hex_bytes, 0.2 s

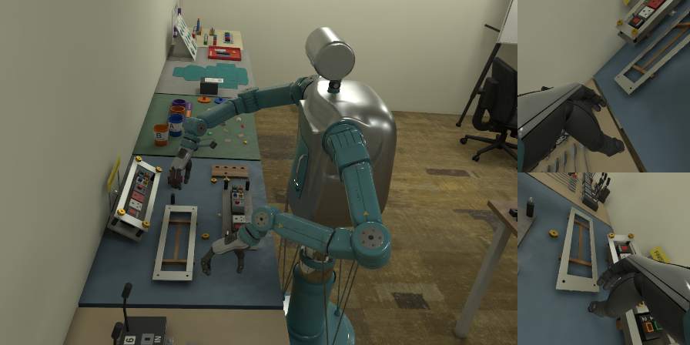R -209 923 1513, 2 100 0, -49 1 -87, 33, tips 15 22 124, 24 69 126, 6 71 125. L -18 900 1023, 0 100 0, 100 0 6, 73, tips 15 -3 124, 21 -91 126, 4 -91 125. Base. Camera 1023, 4 49 87, 100 -9 0

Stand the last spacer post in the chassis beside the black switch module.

7088558677FD7F6926B0A8007F48068008008008008008008008008008008008003DC800800800800800800800800800800800800
